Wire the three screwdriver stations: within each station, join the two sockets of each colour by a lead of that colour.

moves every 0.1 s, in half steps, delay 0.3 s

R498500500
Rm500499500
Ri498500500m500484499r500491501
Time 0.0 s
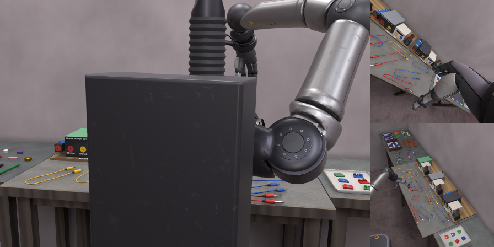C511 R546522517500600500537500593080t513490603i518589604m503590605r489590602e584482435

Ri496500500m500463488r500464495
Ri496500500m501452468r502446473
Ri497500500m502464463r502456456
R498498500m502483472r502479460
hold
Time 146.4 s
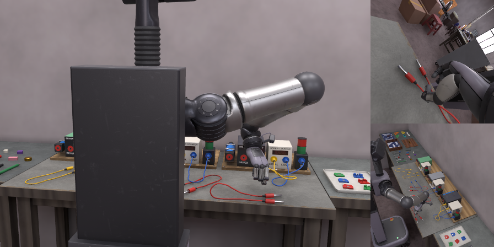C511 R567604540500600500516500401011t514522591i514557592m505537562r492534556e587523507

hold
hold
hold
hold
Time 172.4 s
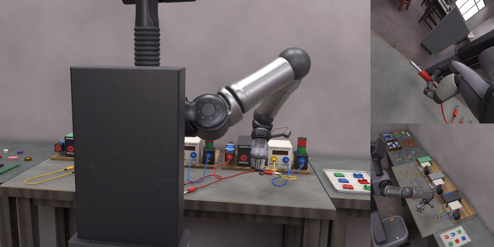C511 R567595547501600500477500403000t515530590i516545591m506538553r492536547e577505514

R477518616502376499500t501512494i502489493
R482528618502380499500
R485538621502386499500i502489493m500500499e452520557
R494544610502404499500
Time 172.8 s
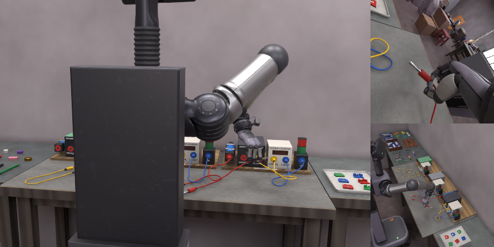C511 R563593566501600500546500411000t515531590i517544592m506538553r492536547e567504530

R497546595502424499500
R502538568503452501500
R502528546503474501500
R502516523
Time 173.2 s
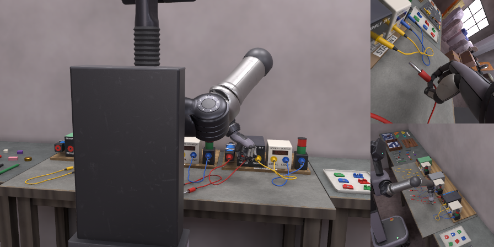C511 R561599585501600501590499457000t514531590i516544592m506538553r492536547e558507541

R501508511t502508496i502492495
Rt501505498i501495497
hold
hold
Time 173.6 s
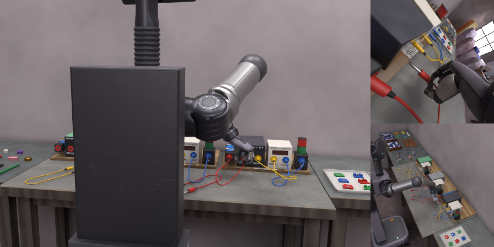C511 R561604595500600502597500478000t514531590i516544592m506538552r492536547e556512545

Ri501494497
hold
hold
hold
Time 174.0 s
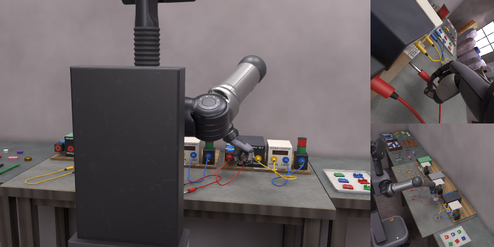C511 R561605596500600502598500478000t514531590i516545592m506538552r492536547e556512545

R499498498
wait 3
R498496501
R496496502
R497496504
hold
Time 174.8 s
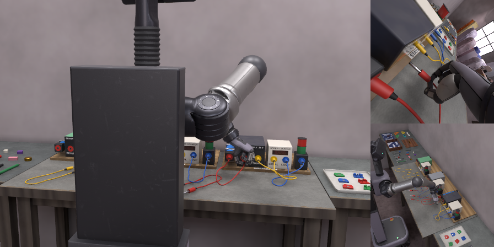C511 R562605595500600502597500478000t514531590i516545592m506538552r492536547e556512545

hold
R498498501
hold
hold
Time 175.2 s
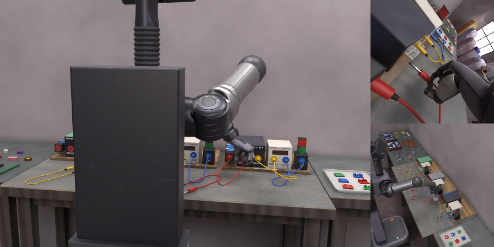C511 R562605596500600502597500478000t514531590i516545592m506538552r492536547e556512545

hold
R497498504497502499500
R497498508497504499500
R498498514
R499498516498502501500
R500498518
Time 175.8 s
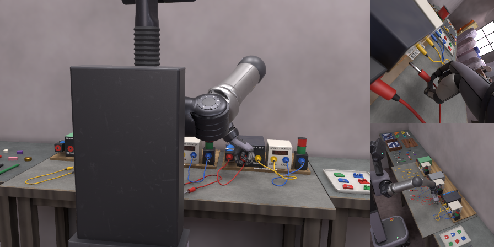C511 R562605597501600502597500477000t514531590i516545592m506538552r492536547e556512545

R500498518
R500498513
hold
R499498503
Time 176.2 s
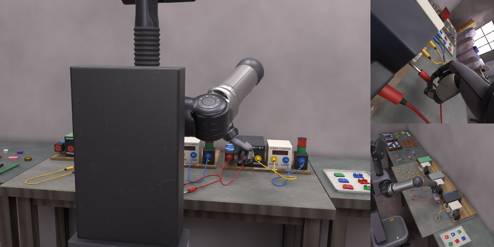C511 R562605599500600500597500476000t514531590i516545592m506538552r492536547e554514547

hold
hold
hold
R500498509t501507497i501493496
R501498520
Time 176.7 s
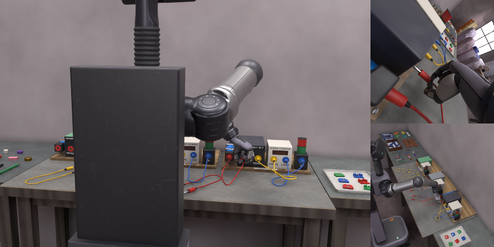C511 R562605601500600500597500476000t514531590i516545592m506538552r492536547e554515548

R501498529i502492496
R499498534
R498496537t503509496i502490494
R496496533t502510495i499489492
R493494537t502512494i499487491
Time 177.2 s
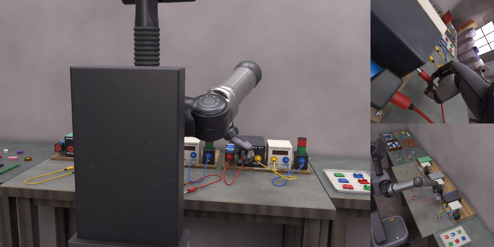C511 R562605603500600500597500476000t513531590i516545592m506538552r492536547e553517549

R494496534t504512493i503485489
R497498526t504513492i504484488
Rt504514492i504483487
Rt504513493
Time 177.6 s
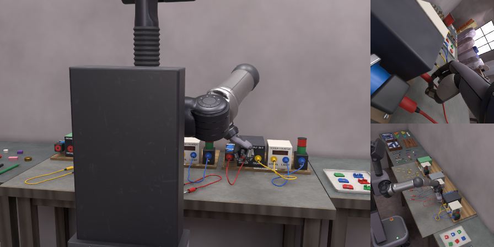C511 R562604606500600500597500475000t512533589i515546593m506538552r492536547e551519551

hold
R498496510
R500496504
R502496499
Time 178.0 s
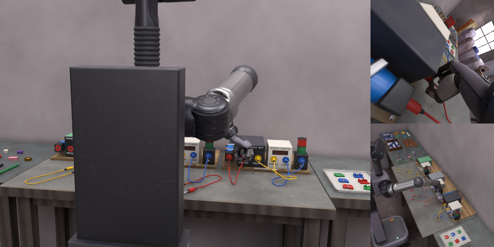C511 R562605608500600500597500475000t512534589i515546593m506538552r492536547e550520551

R502498499
hold
R500498500
hold
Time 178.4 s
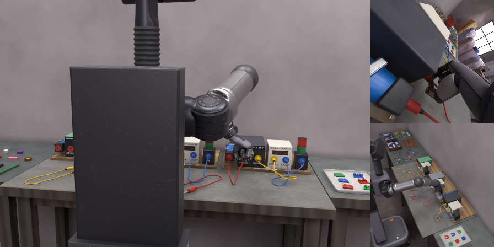C511 R562605607500600500597500476000t513534589i515546593m506538552r492536547e551519551

hold
R500496500i504484488
R500492500t503508496i502490492m500500503r500499502
R499480498t502497501i500501497m500498506r500498505
R497462495t502490502i499510499m500499506r500499505
R489438478t501489502i498511499m499500505r500499505
R479426457t500490501m499500505r500499505
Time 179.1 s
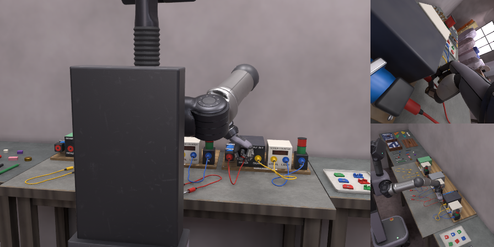C511 R563605607500600500597500476000t513533589i516546593m506538554r492536548e551519551

R466430425t500496500i499504500
R455442404
R454462402t500501500
R461480416
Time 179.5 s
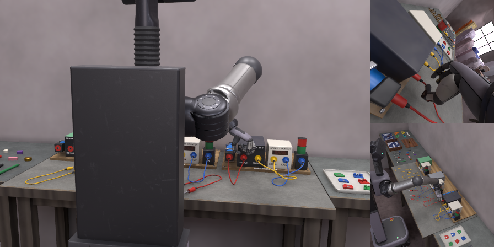C511 R561595603500600501597500476012t514522591i514556592m505536561r492534554e553513547

R476492447
hold
hold
R496498497
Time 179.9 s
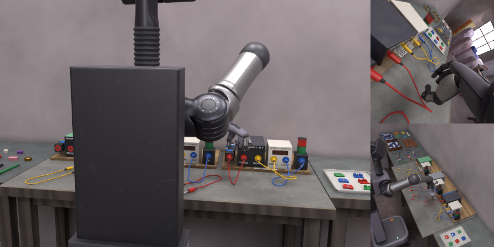C511 R554589589500600501597500476011t514522591i514557592m505536562r492534556e556503539

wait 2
B500502500
B500508500
B500517500
B500527500
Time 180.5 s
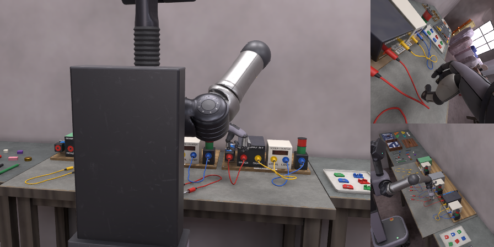C511 R554589587500600501597500476011t514522591i514557592m505536562r492534556e557501537

R494498501499500498500 B500537500
R496498500 B500545500
B500552500
B500558500
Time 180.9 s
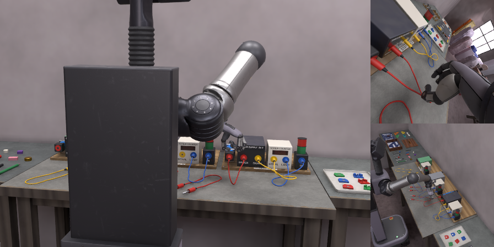C511 R548589587500600501597500476011t514522591i514557592m505536562r492534556e551501538

B500564500
B500568500
B500571500
B500572500
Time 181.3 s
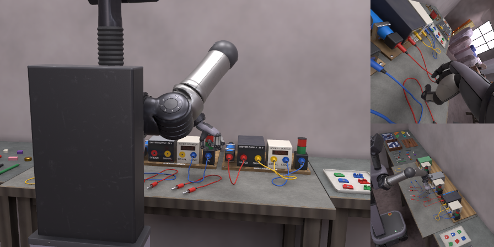C511 R527589591500600500597500476011t514522591i514557592m505536562r492534556e530501541

B500572500
B500571500
B500569500
B500565500
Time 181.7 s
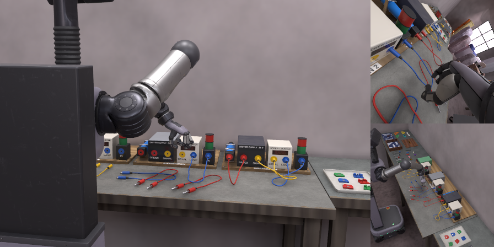C511 R498589595501600500597499476011t514522591i514557592m505536562r492534556e501501545

B500560500
B500554500
B500547500
B500540500
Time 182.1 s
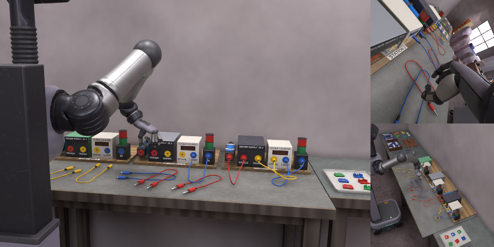C511 R469589599501600500597499476011t514522591i514557592m505536562r492534556e472501549

B500531500
B500522500
B500512500
hold
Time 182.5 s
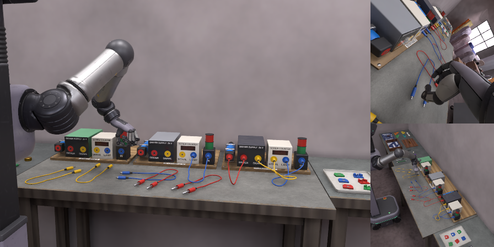C511 R448589602501600500597499476011t514522591i514557592m505536562r492534556e452501552

hold
hold
hold
hold
